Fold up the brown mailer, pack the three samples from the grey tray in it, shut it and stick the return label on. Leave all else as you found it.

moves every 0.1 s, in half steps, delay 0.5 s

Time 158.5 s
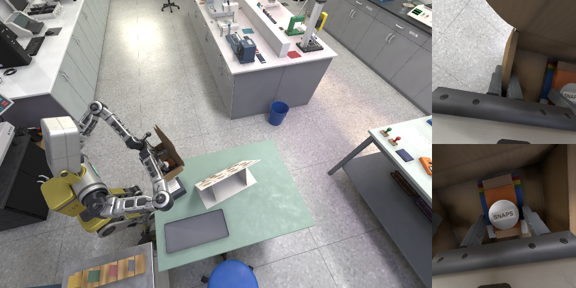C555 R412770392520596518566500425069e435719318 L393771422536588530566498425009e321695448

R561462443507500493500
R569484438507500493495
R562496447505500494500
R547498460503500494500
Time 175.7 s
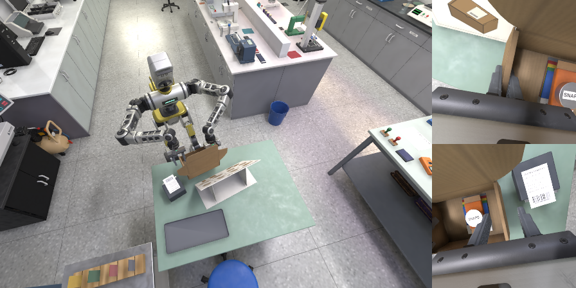C555 R441762392518593467412500452051e360721415 L496786416521588458412498452009e514711501

R500528500e500534500 L500526500e500536502
R500510502 Le500520502
L500500500
hold
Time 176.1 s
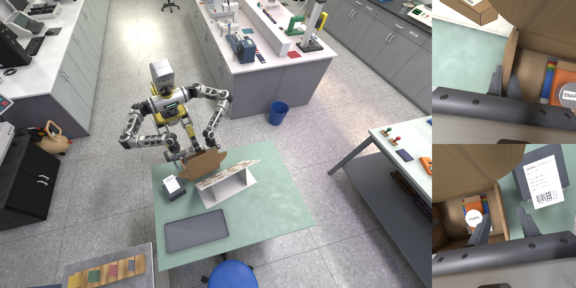C555 R441771392518593467412500452051e360731415 L496796416521588458412498452009e513721501

hold
hold
R496490494500488498500
R491478489498478496496 L498502500500500500525
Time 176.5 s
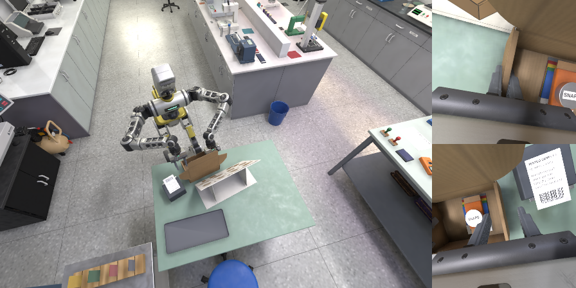C555 R441776392518593467412500452051e360738415 L496800416521588458412498452009e514728501

R487468485496470494500
R487464485496464494500 L498498504
R487462485496460494500 L497472516
R487462483496460494496 L492442529
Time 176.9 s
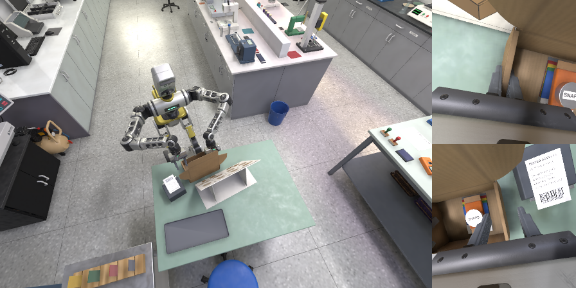C555 R441776392518593467413500451051e360738415 L496800416521588458412498452009e514728501

R485460483496462494500 L487418541
R485462483496462494500 L486408547
R489464485496462494500 L495404541500512500500
R491468483496462494500 L506412528500524498503
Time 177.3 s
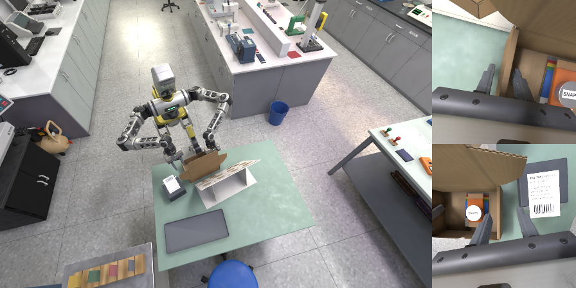C555 R438769389529591470427501432047e354737415 L495800417521588458412498452034e514728501

R498472478496462496500 L519432510500532498500
R504478474498462496497 L526452496500536498500
R512484471500460498500 L531462489500538498500
R516488471500460500500 L529464490500540498500
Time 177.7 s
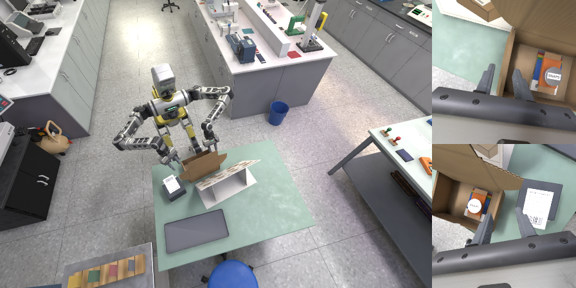C555 R435761385541588477449501414043e348737415 L493782426520588457412498453034e516720509

R518488470498460500500 L529464490498540498500
R517488468498462500500 L529464488498538498500
R516490471500466500500 L529466486498538498503
R512492477500472500500 L527470486498540500500
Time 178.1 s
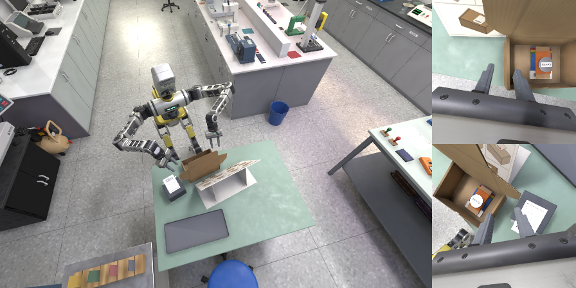C555 R435755380549587488476501403040e348737415 L497768427511588453403499475037e519718519

R507494485498482500500 L525476482500540500500
L520478476500538498500
L516484471500538498500
L516486471500540500500
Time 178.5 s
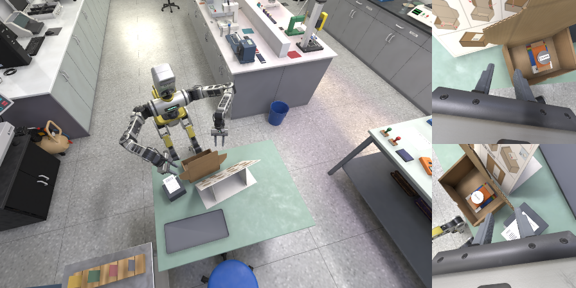C555 R438753374550587503505501400040e359735415 L503760425498587451400500504037e521721522

L517488468500540500500
L517488468500538498500
L516490471500534498500
L512492477498528500500
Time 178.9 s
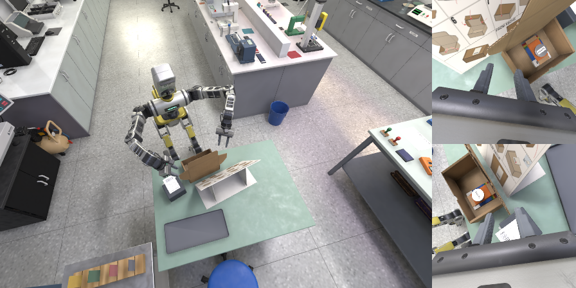C555 R440752371549587508516500401040e368732417 L508755420484587453405500532040e521723518

L507496487498516500500
L504498496
hold
hold
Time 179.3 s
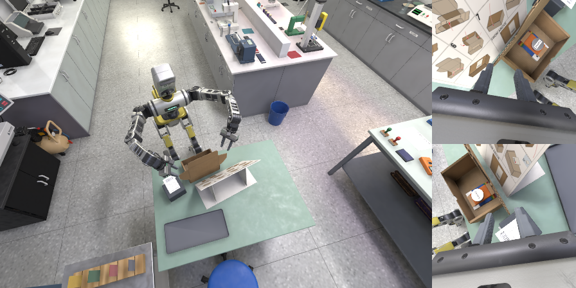C555 R440752371549587508515500401040e368732417 L512752414471587460419500558040e516725506

hold
hold
hold
L502500500
hold
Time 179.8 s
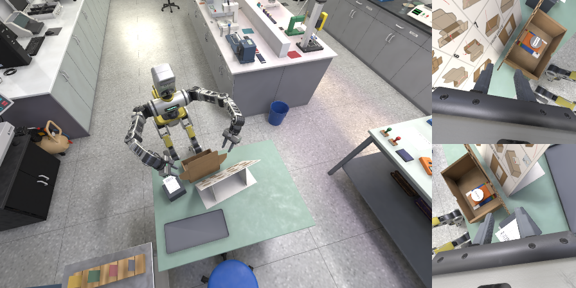C555 R440752371549587508515500401040e368732417 L513752412467586462425500566040e511725498

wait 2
R507516509500500500505 L490516499500500500504
R513534515 L480532498500500500505
R517540513 L479540494
R517534507 L483536489
R516530505 L487532489
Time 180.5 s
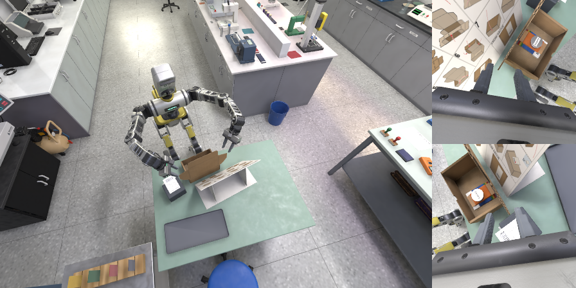C555 R440752371549587508515500401040e368732417 L514751412467586462425500566040e511725498

R514526503 L489526489
R510516503 L494516495
L498504498
R500500500
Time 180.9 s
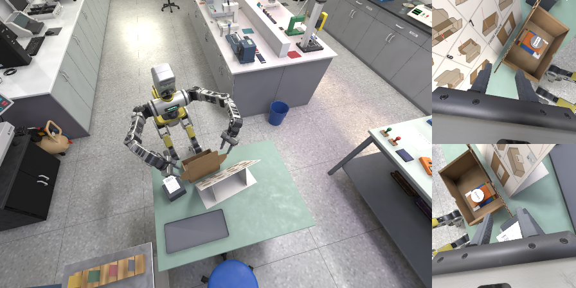C555 R442757374549587507515500401045e366736416 L510757411467586462425500566045e513728500

R500500500500500500495 L500500500500500500495
hold
R500500500500500500495
L500500500500500500495
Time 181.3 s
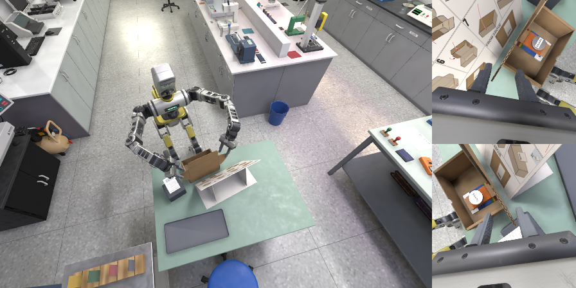C555 R445762374549587508515500401045e367739415 L508762409467586462425500566045e513730499

R500500500500500500495
L500500500500500500495
R500500500500500500495
L500500500500500500495
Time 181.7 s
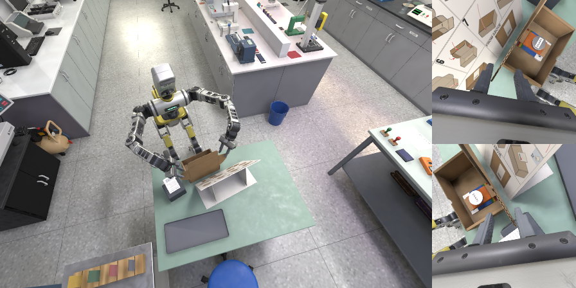C555 R445763374549587508515500401040e367739415 L508762409467586462425501566040e513730499

R500500500500500500495
L500500500500500500495
R500500500500500500495
L500500500500500500495
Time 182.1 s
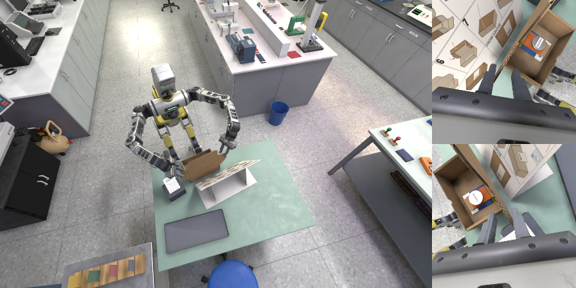C555 R445763374549587508515500401024e367739415 L508762409467586462425501566030e513730499

R500500500500500500495
L500500500500500500495
R498500500500500500497
L500500500500500500497
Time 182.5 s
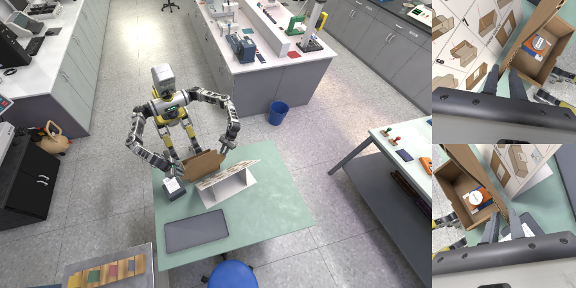C555 R445763374549587508515500401019e367739415 L508762409467586462425501566020e513730499

R500500498500502500497
L502500500500500500497
hold
hold
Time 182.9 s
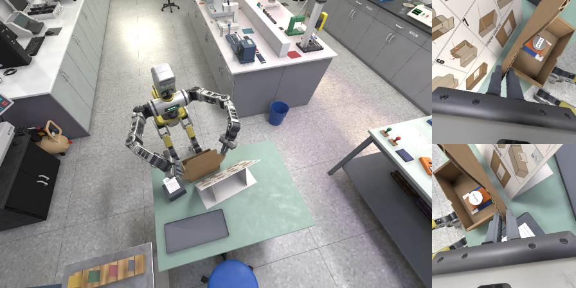C555 R445763374549587508515500401010e367739415 L508762409467586462425501566010e513730499

hold
R498500498500502500505
hold
hold
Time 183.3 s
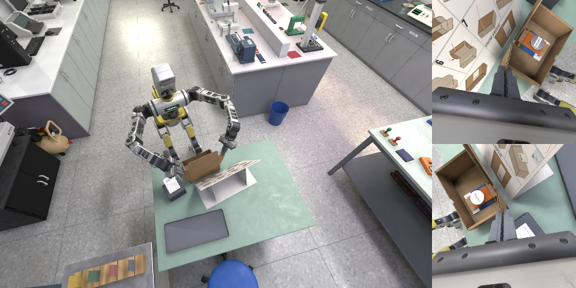C555 R445762375549587508515500401002e367739415 L508762409467586462425500566002e513730499

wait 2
R495500506498514500500 L497500508500484498500e514486527
R493500517498528498500 L489500515498470498500
R494502523496536498500 L483500517496464496500
R498502520496538496500 L485502513494462497500
R498502520496538496500 L485502513494462499500
R498502520496536496500 L485502511494464499500
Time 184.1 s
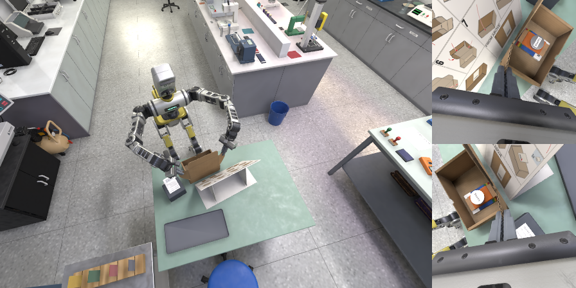C555 R445762375549587507514500401002e367739415 L508762409467586462424500566002e513730499

R500502518496536496500 L487502509494464499500
R502504518496536494500 L485502509492462501500
R502504518495536492500 L485504509492462501500
R502504518495536492500 L485504509492464499500
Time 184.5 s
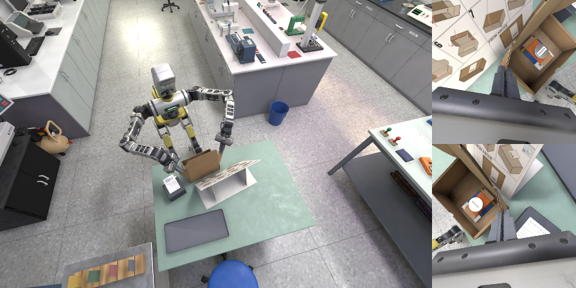C555 R444763379552585491488496401002e356741414 L505763412480585451410504543002e518727509

R503504518497536492500 L485504507492464501500e491474507
R503504518497536492500e500488502 L485504507490464501500
R503504516497536490500e506488501 L484504505490464501500
R505504516497536490500 L484504505490464503500
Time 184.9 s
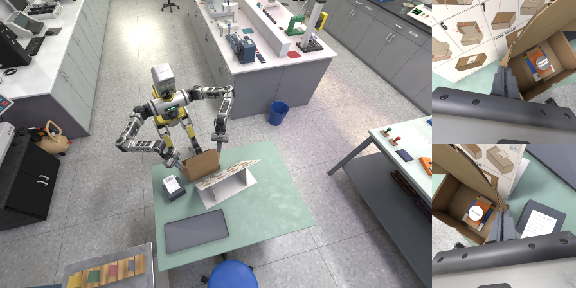C555 R444763383550582474462494408002e351740415 L501763414495582443402506517002e520723515

R505506516497536490500 L484506503490464503500
R505506516495536488500 L484506503488464503500
R505506516495534486500 L484506505488466503500
R505508516495532486500 L484508505486466503500e482484477
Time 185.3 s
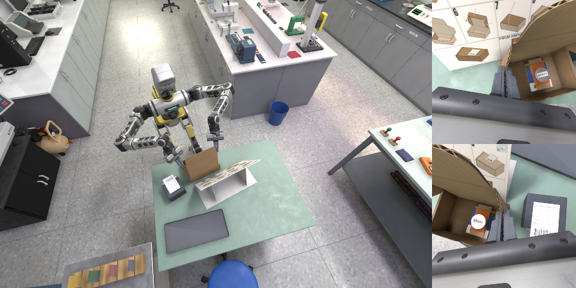C555 R445764386546578458438494422002e350739415 L498764416512578438401507490002e518718517

R502514520491528485500 L485512509484472501500
R496520522487522485500 L483518515482478498500
R490528527485512487500 L484526523480488496500
R486536527485504487500 L484534525481496494500
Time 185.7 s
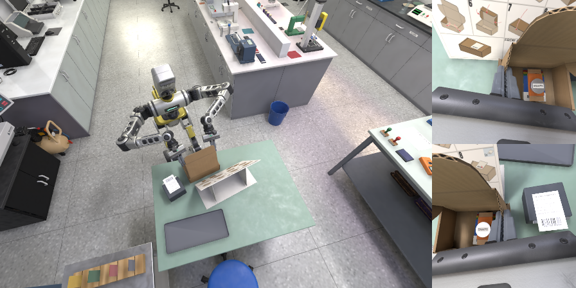C555 R446765390538573443419497441002e353738415 L495765416527573437407503464002e515715514

R484544527487500491500 L486542527485500493500
R486548525491498493500 L486546525488502495500
R488552523496498494500 L488550523492502499500e507524489
R488556521498496496500 L490554519494502501500e503524486
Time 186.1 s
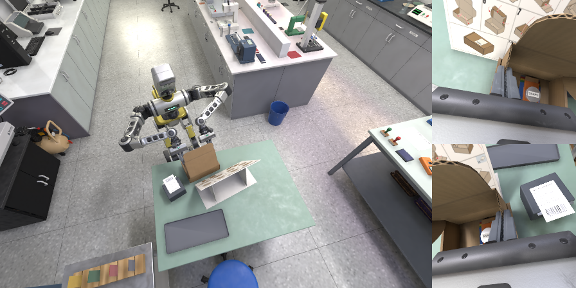C555 R446767394534563430410502457002e357739415 L492768419540563434415498447002e512713510

R491556515498496496500 L491554515496502500500
R493550511 L493548511498502500500
R497534506502498500500 L497532506
R498518502
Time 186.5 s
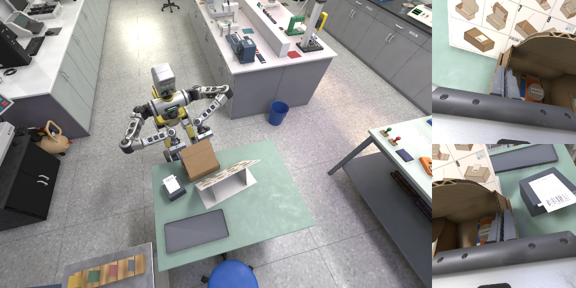C555 R443775399539552424410505457003e354745414 L488775425543551426415495448003e514717509

hold
hold
R500508500504498502514
hold
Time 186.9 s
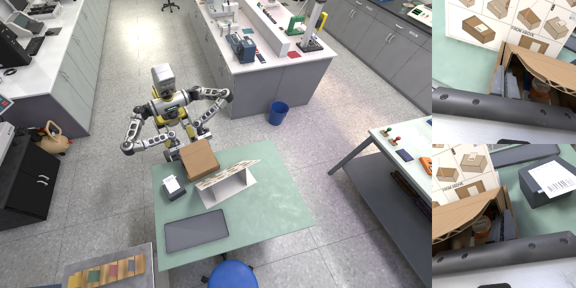C555 R441784403541547422411506456003e353751414 L487784428542547423414493449003e515723507

hold
R500500498
R498498500
R491490513
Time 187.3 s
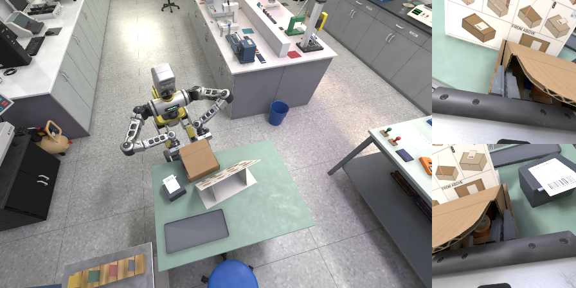C555 R441785403542547423411506455007e353752414 L487785428542547423414494449002e515724506

R484484525
R481478534
R479478534500502500500
R475486516500510500500e506486499
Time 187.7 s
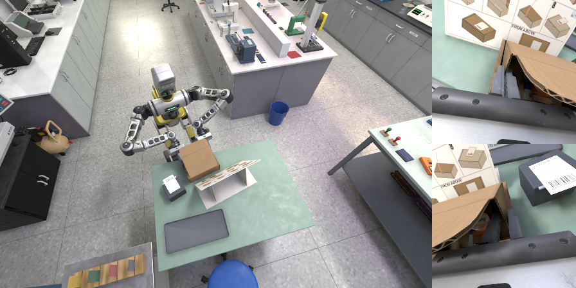C555 R441785403542549424411506455016e352752414 L487785428542547423414494449002e515724506

R472496496500518500500
R469500487500522500500e504486498
R468498483500518500500e494478501
R463492467500500502500e442478507
